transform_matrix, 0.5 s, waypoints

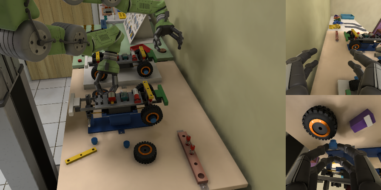R 259 63 66, -24 -48 -84, 95 -28 -12, 16, tips 19 -16 146, 18 16 146, -18 6 142, -18 -5 142. L 579 201 210, 1 -91 -42, -100 -1 0, 84, tips 19 50 146, 18 -50 146, -18 -50 146, -18 50 146. Base. Camera 281 -809 670, 14 80 -58, 99 -17 0
right matrix: 0.176 0.953 -0.245 0.259 0.835 -0.277 -0.476 0.063 -0.522 -0.120 -0.845 0.066; gripper: 0.016; thumb: 0.019 -0.016 0.146; index: 0.018 0.016 0.146; middle: -0.018 0.006 0.142; ring: -0.018 -0.005 0.142
left matrix: 0.003 -1.000 0.012 0.579 -0.422 -0.012 -0.907 0.201 0.907 -0.003 -0.422 0.210; gripper: 0.084; thumb: 0.019 0.050 0.146; index: 0.018 -0.050 0.146; middle: -0.018 -0.050 0.146; ring: -0.018 0.050 0.146
base: 0.000 0.000 0.000

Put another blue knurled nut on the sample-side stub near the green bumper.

right matrix: -0.430 0.893 0.129 0.278 0.849 0.449 -0.279 0.115 -0.307 -0.010 -0.952 0.066; gripper: 0.001; thumb: 0.019 0.001 0.139; index: 0.018 -0.007 0.135; middle: -0.018 -0.007 0.135; ring: -0.018 0.007 0.136
left matrix: 0.001 -1.000 0.013 0.579 -0.423 -0.012 -0.906 0.200 0.906 -0.004 -0.423 0.211; middle: -0.018 -0.051 0.146; ring: -0.018 0.050 0.147
